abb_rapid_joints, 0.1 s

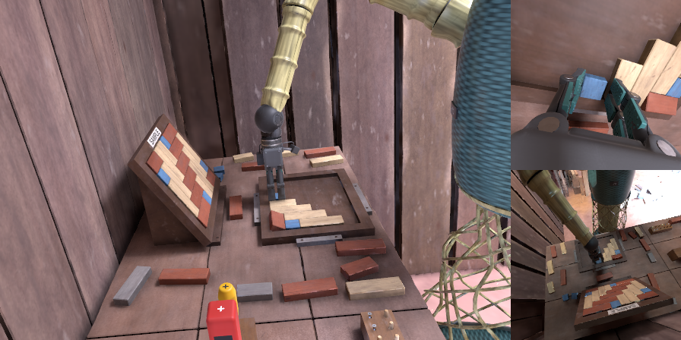R joints 121 18 23 111 -56 -26 38, 660 -126 45, -4 13 -99, -23 96 14, 46. Torso joints 661. Base. Camera 408 970 642, 25 -87 -42, -97 -23 -10
MoveAbsJ [121.1,18.2,23.1,111.3,-55.8,-26.3,37.8], vmax, fine, tool0;
g_MoveTo 46.1;
Set_torso [660.6];
Set_base [0.0,0.0,0.0];

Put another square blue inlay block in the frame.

MoveAbsJ [121.0,17.7,23.3,111.3,-55.7,-25.9,38.1], vmax, fine, tool0;
g_MoveTo 45.8;
Set_torso [661.5];
